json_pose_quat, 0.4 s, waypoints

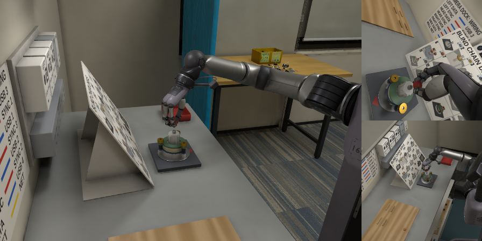R 403 -449 127, 0 1 -100, 98 19 0, 10, tips 9 27 104, 21 47 105, 8 51 105, -8 37 47. Base. Camera 872 263 546, -51 -74 -43, -83 56 4
{"arm": {"position": [0.403, -0.449, 0.127], "rotation": [0.002, -0.637, -0.771, -0.002], "gripper": 0.010, "thumb": [0.009, 0.027, 0.104], "index": [0.021, 0.047, 0.105], "middle": [0.008, 0.051, 0.105], "ring": [-0.008, 0.037, 0.047]}, "base": [0.000, 0.000, 0.000]}

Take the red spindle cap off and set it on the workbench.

{"arm": {"position": [0.415, -0.407, 0.127], "rotation": [0.003, -0.619, -0.785, -0.002], "gripper": 0.000, "thumb": [0.017, 0.052, 0.093], "index": [0.018, 0.036, 0.100], "middle": [0.005, 0.036, 0.097]}}
